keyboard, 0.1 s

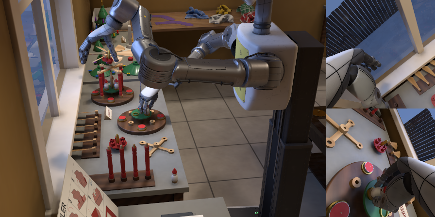R -99 927 1756, -21 96 20, -67 1 -75, 17, tips 15 32 134, 25 66 135, 6 65 135, -11 47 61. L -251 526 1422, 0 100 0, 100 0 3, 104, tips 9 10 133, 25 -112 135, 6 -113 135, -11 -113 131. Base. Camera 1015, -1 47 89, 100 2 0

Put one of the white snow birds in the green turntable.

R> x14 thumb 1 -6 2 index 1 4 2 middle 0 2 1
